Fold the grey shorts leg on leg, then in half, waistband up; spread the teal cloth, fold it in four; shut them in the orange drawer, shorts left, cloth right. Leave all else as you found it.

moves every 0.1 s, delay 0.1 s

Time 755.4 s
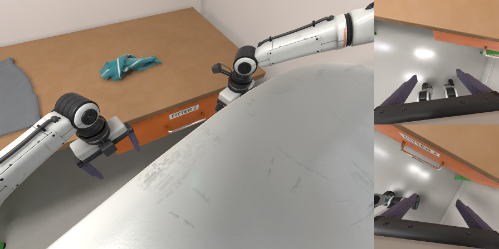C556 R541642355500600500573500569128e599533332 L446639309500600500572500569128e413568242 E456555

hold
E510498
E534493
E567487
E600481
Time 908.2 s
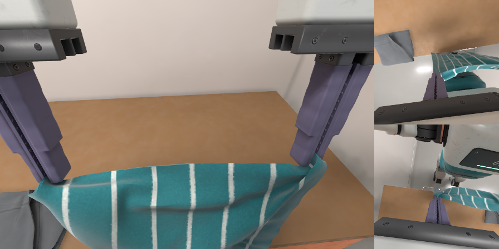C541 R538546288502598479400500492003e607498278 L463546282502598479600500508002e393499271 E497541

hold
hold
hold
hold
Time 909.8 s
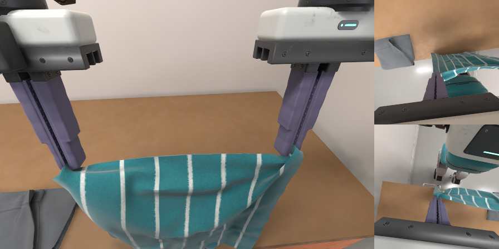C541 R538552297502598479400500492003e605501282 L462552291502598479600500508002e394503274 E497541

R500514517 L498514517501500500500
R499515517501500500500e496503505 L498515517
R499516517 L499516518
R499517518502500500500 L498517518501500500500
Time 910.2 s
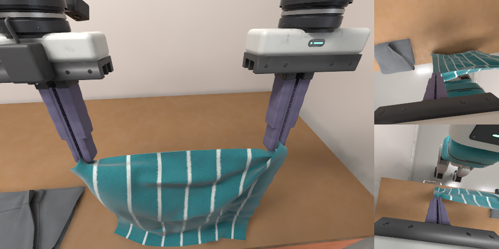C541 R537558304502598480400500492003e604503285 L461558298502598479600500508002e394505276 E497541

R499519519 L498518518
R499520519 L498519518501500500500
R499521519501500500500 L498521519502500500500
R499522520 L498522520
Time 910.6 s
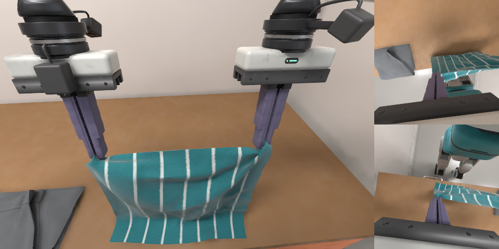C541 R537566312502598481400500492003e602507289 L460566306502598480600500508002e395509280 E497541

R498522520502500500500e494507507 L498523520
R499523521e494507507 L499523521501500500500
R499524522e493509508 L498524522
R499525522502500500500 L498524523502500500500e506507507
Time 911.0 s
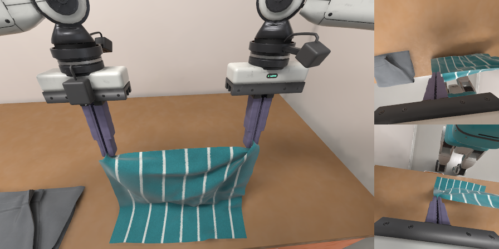C541 R536576321502598482400500492003e599511292 L459576315502598481600500508002e397514283 E497541

R498524523 L498524523503500500500
R498524523503500501500 L499524523503500501500
R498525523503500501500 L498525524503500501500
R498525524503500500500 L498525524503500500500
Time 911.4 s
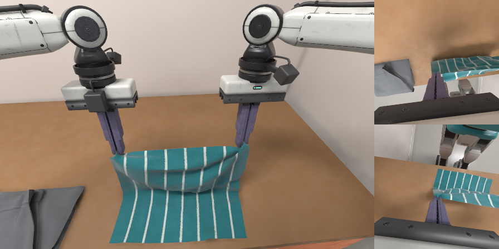C541 R536585330501599484400500492003e596516296 L459586324501599484600500508002e400518287 E497541

R498525524503500500500 L498525524504500500500
R498525524504500500500 L498525523504500500500
R499524523504500500500e490509507 L499524523503500500500
R499524523503500500500e488508507 L498524523503500500500
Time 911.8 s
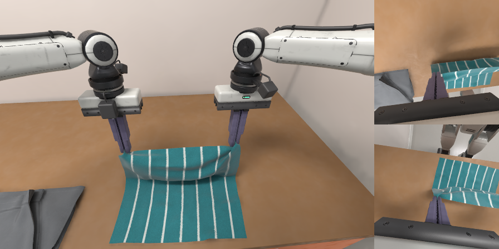C541 R535598341501599489400500492003e592522300 L458598335501599488600500508002e403524290 E497541

R498523523503500501500 L498523523503500500500
R498523522503500501500 L498523522503500500500
R499522522504500500500 L498522522504500501500
R499522521504500500500 L498522521504500501500
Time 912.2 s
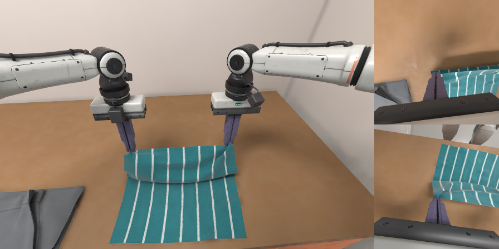C541 R534608351500600492400500492003e587527303 L457608345501600492600500508002e407530294 E497541

R498521520504500500500 L498521520504500500500e509508505
R498521519504500500500 L499521519504500500500
R499520519505500500500 L499520519505500500500
R499519518504500500500 L499519518504500500500
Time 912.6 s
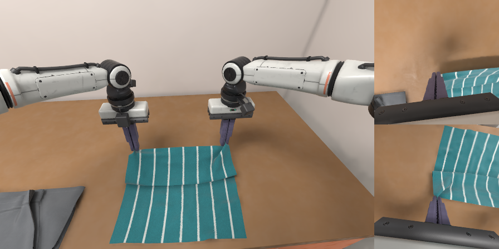C541 R533618360501600498400500492003e582533306 L456618354500600497600500508002e412534296 E497541

R499518517504500500500 L499517517504500500500
R499516517504500501500 L499516517504500501500
R499515517504500501500 L498515517504500501500
R499514517503500500500 L499513517503500500500
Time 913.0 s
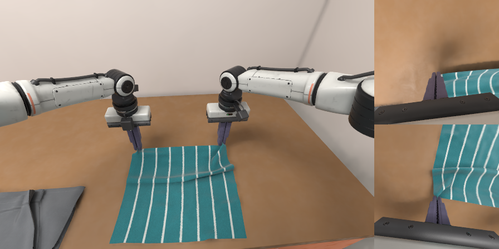C541 R533624366500600502400500492003e577539307 L456625360500600502600500508002e416539298 E497541

R499512517503499500500 L499513516503500500500
R499511517504500500500 L499511517504500500500
R499510517504500500500 L498510517
R498510517503500500500 L499509517503500500500
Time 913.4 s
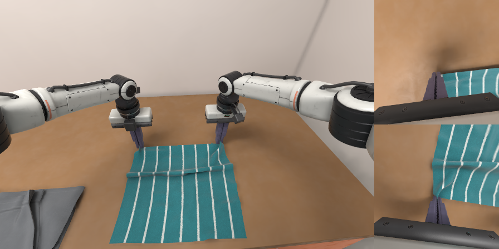C541 R532631375500600507400500492003e572544308 L455631369500600507600500508002e421544299 E497541

R499508516503500500500 L498509516503500501500
R499505510 L499505510503500501500
hold
R500500500
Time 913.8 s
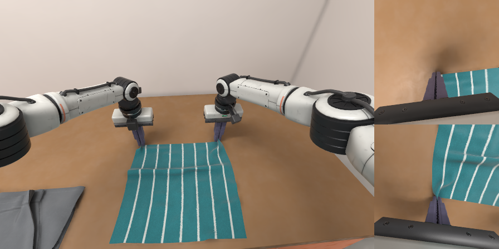C541 R532633380499599510400500492003e565548308 L455633374499599510600500508002e426547300 E497541

L499500500
hold
hold
hold
E502512
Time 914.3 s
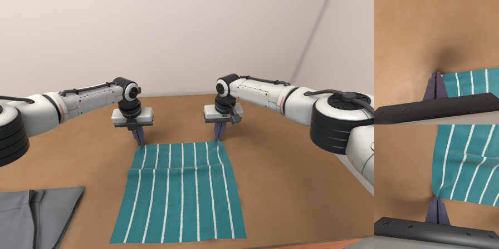C541 R532633380499599511400500492003e565548308 L455633374499599511600500508002e426547300 E497541

E505531
E507547
E507544
hold
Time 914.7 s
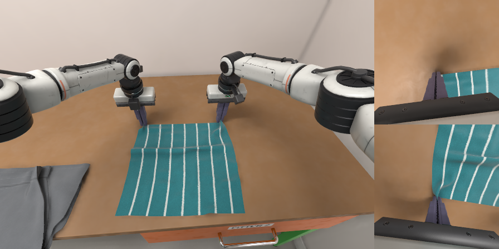C549 R535631381500599511400500494003e567546308 L457631376499599511600500506002e427545303 E498549

hold
hold
hold
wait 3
R500501503502500500500 L500500503501500500500
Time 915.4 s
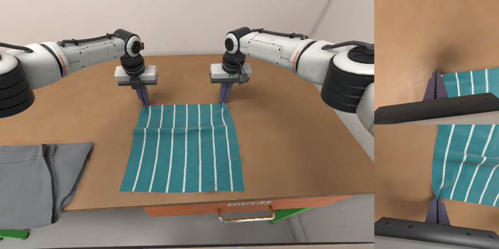C553 R536630381500599511400500495003e568545308 L459630377499599511600500505002e428544305 E499553

R500501506503500500500 L500500506502500500500
R500501508504500500500e499496501 L500501509504500500500
R499501510505500500500e500497500 L500501510505500500500
R499501510505499501500 L499501510505500500500
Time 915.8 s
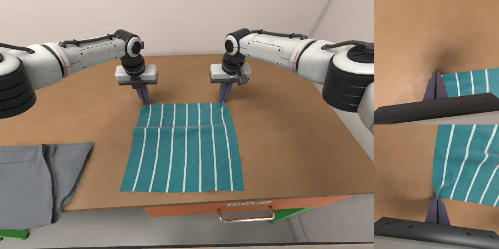C553 R536631384500599515400501496003e568544308 L459631380500599515600500505002e428545305 E499553

R499501510505500501500 L499501510505500500500
R500501509504500500500 L499501509504500500500
R500501507503500500500 L500501507504500500500
R500501504502500500500 L500501504
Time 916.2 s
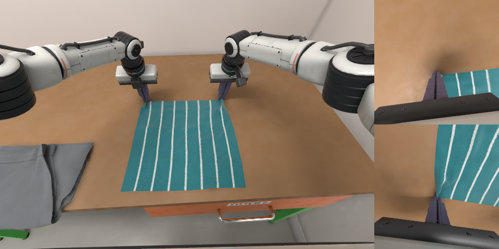C553 R536631388499598522400500495003e568545308 L459631384500598521600499505002e428545305 E499553

L500500502
hold
hold
hold
R502501501500500500510 L498500500500500501510
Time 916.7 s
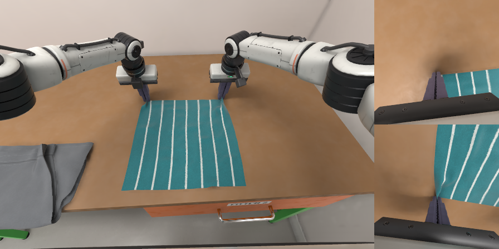C553 R536631389499597523400500495003e568545308 L459631385500597523600499505002e428545305 E499553

R504501501500500500516 L496500500500500501516
R505501500 L495500500
R506501500500500500525 L493501500500500500521
R505501500 L495501500
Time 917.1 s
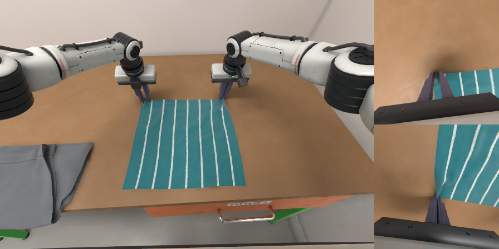C553 R538631389499597523400500495006e569545308 L457631385499597523600500505026e427545304 E499553

R505501501500500500520 L495500499499500500510e498498500
R505500501 L495500499e499496500
R505500500500500500509 L495500500500500500509
R505500500 L495501500
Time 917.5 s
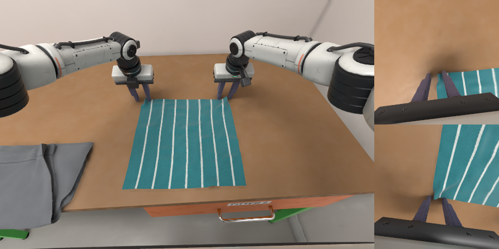C553 R540631389499597523400500495045e570545308 L455631385499598522600500505045e426544304 E499553

R505500500 L496500500
L497500500
hold
hold
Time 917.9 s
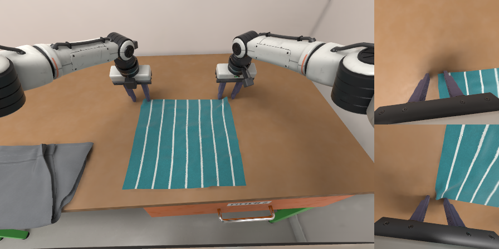C553 R541631389499597523400500495046e572545308 L453631385499598522600500505046e425544304 E499553

hold
R500488497499500500500 L501488496499500500500
R499476494498500500500 L502477493498500500500
R500473492498500500500 L501473492498500500500
R500479491497500500500e506483500 L501479490
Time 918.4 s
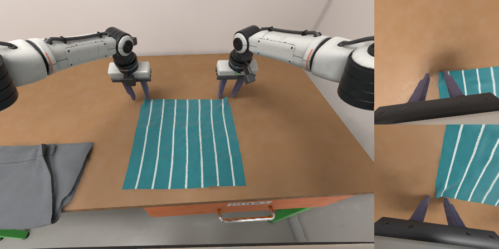C553 R541626388499598521400500495046e574541307 L454626383499598521600500505046e423541304 E499553

R500486491497503500500 L502486491498504500500
R499492491498508501500 L501493491498508501500
R499496490499510501500 L502496490498510501500
R499496491499511501500 L502496490499511501500
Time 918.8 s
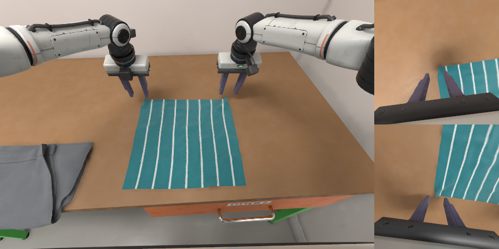C553 R541620384499598518400499501046e577536307 L454620379499598519600501499046e419537303 E499553

R499496490498512501500 L502495490499511501500
R500496489498512501500 L502496489498512501500
R500496488499513501500 L502496488498513501500e494493498
R499496487499514501500 L503496488498514501500
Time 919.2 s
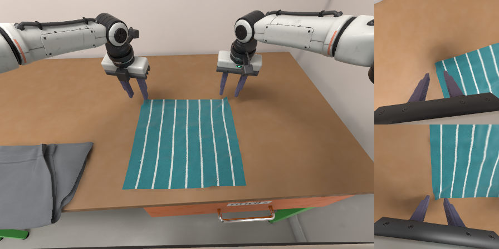C553 R541618379501599516402498518046e580533307 L455618375501599517598502482046e415535302 E499553

R499496487498514501500 L503496487499514501500
R499496487498514502503 L502496486498514501503
R498497486498515502500e504493499 L502497486498515502500
R498497486498516501500e504491497 L503497486498516502500
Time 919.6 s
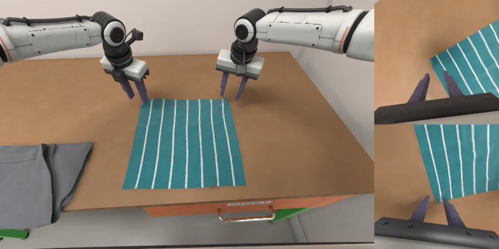C553 R541616374503599515407497536046e583531306 L456616370502599515593503464046e411532300 E499553

R498496486498516501500e503491498 L503497486498516501500
R499497485498516502500 L503497486498516501500
R498497485498516502500 L503497485498516501500
R498498485498516501500 L503497485498516502500
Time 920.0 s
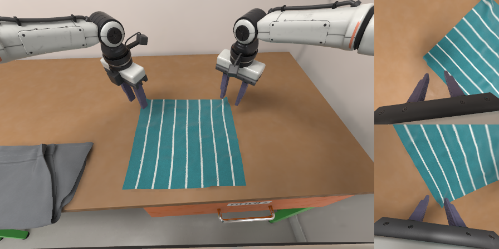C553 R540615367503599511420496560049e585527305 L458615363503599511580504440049e409531299 E499553

R498498485498515501500 L503498486498516502500
R498498485498515502500 L503498486498516501500
R498498486498515502500 L502499485498515501500
R497498486498515501500 L502499486498514501500
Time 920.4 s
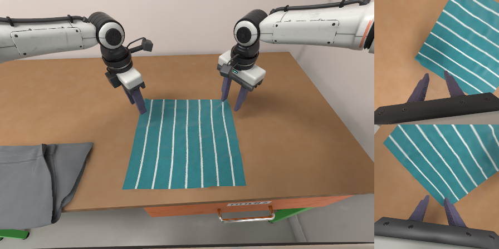C553 R539614362504600509434496575049e587526304 L459614357503600508565504424049e406531298 E499553

R497499487498515501500 L503499487499514501500
R498499487498514501503e503494498 L503499487499514501500e498496498
R498499487498513502500e503494498 L502499488498513502500e500495499
R498500488498512502500 L502499488498512502500
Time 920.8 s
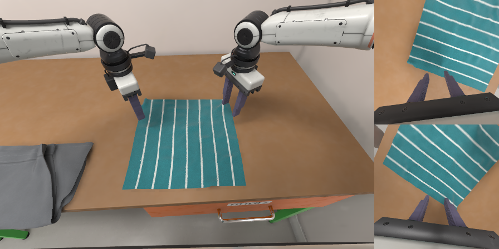C553 R538613355503600505455497589049e589524303 L460613351503600506545504411049e404530297 E499553

R498500489499512501500 L503500489499512501500
R497499489499511501500 L502500490499512501503
R498499489499510501500 L502500490498511501500
R498500490498510501500 L502500491498510501500
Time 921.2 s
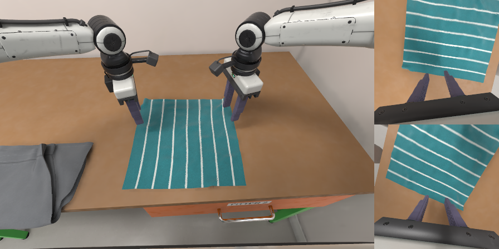C553 R537613350502600503472497596052e591522302 L461613346502600503527503404049e404529296 E499553

R498501491498510501500 L502500491499509501500
R498500491499510501500 L502500491499509501500
R498500491499509501500 L502499492499509501500
R498500492499508501500 L502500492499508500500
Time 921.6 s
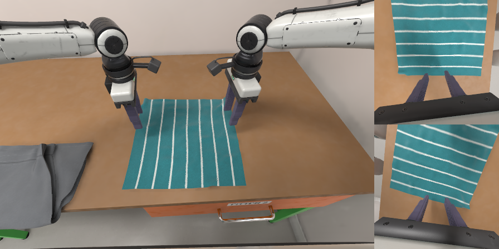C553 R536613346500600501487499599052e592522301 L462613342500600501513501401052e403529296 E499553

L501500495499505500500
R499499498500501500500
R500500500
hold
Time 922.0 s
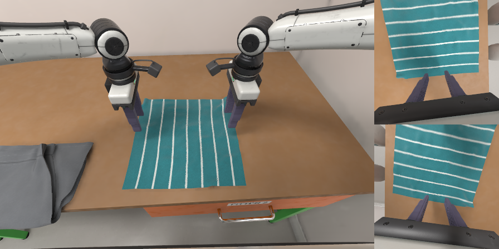C553 R536613344500600500495500600052e593522300 L462613340500600500505500400052e403529296 E499553

hold
hold
R501506499500501500500 L499507500
R503514498e499502501 L499515500500501500500
R504520497499501500500e500506501 L498521500
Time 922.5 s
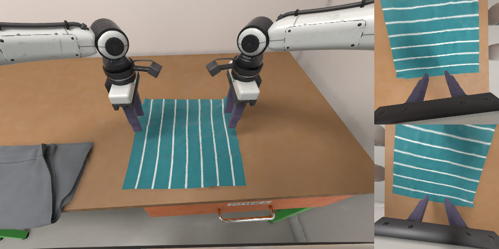C553 R536613344500600500495500600052e593522301 L462613340500600500505500400052e403530296 E499553

R505523497499501500500 L498523500501501500500e501506501
R506524496500502500500 L498524500501502500500e501508501
R505523497 L499523500500502500500e501511501
R504521497500501499500 L499521500e502511502
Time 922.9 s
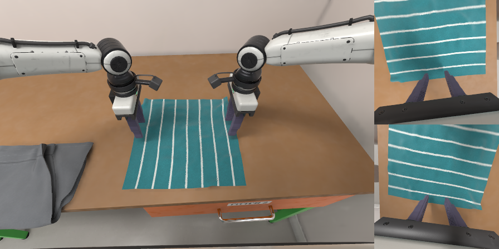C553 R538623342500600500497500600052e594526301 L461623340500600501503501400052e404533296 E499553

R504517498500501499500 L499516500500501500500
R502509498500501500500 L499509500
hold
R500500500
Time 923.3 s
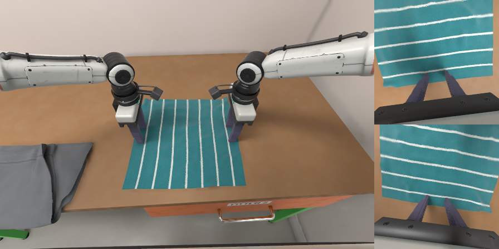C553 R539630341500600500499500600052e594529301 L461630340500600500501500400052e405537297 E499553

hold
L500501500
R500501500 L500502500
R500503500 L500504500
R500504500 L500504500
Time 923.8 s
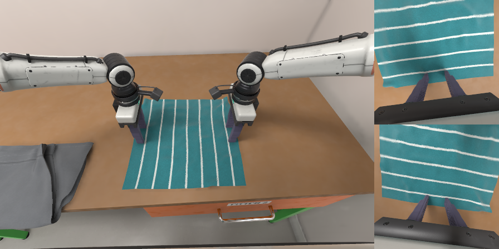C553 R539630341500600500499500600052e594529301 L461631340500600500501500400052e405537297 E499553

R500503500 L500505499
R500503500 L500505500
R500503500500500500497 L500504500
R500503500500500500509 L500505500500500500497
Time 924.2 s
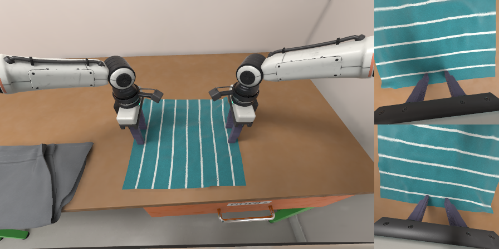C553 R539632341500600500499500600052e593530302 L461632340500600500501500400052e405538297 E499553

R500504500 L500505500500500500496
L499505500500500500509
R500505500
hold
R500504500 L500504500
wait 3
R500504500500500500494 L500505500500500500494
hold
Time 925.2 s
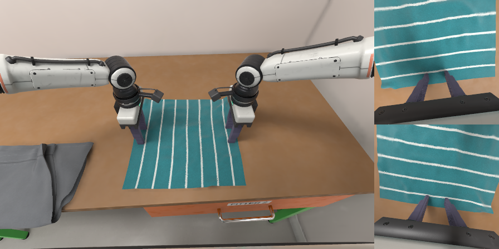C553 R539632342500600500499500600051e593530302 L461632340500600500501500400051e405538298 E499553

hold
L499504500
L499504500
hold
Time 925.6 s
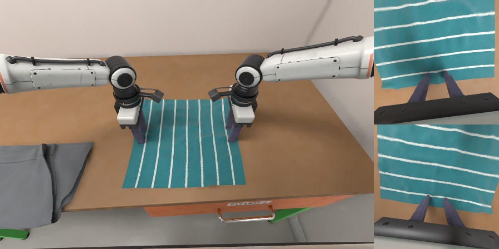C553 R539632342501600500499500600045e593530302 L461632340500600500501500400045e405538298 E499553

R500504499499500501495 L499505500500499500495
hold
R500504499500500500500
hold
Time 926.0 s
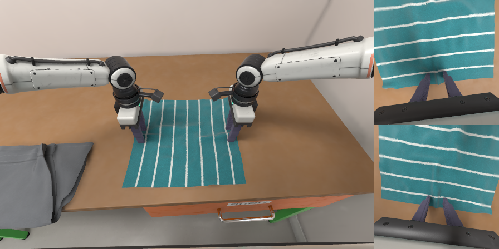C553 R539632342500600500499500600041e593531302 L461632340500600500501500400041e405539298 E499553

R500505500499500500495 L499504500500500500494
hold
R501504500 L499505500
hold
R501504499500500500495 L499505500500500500495
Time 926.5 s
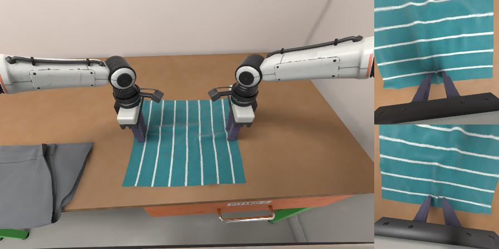C553 R539632342500600500499500600036e593531302 L461632340500600500501500400035e405539298 E499553

hold
hold
R500505499
R500505499499500500495 L499505500500500500494
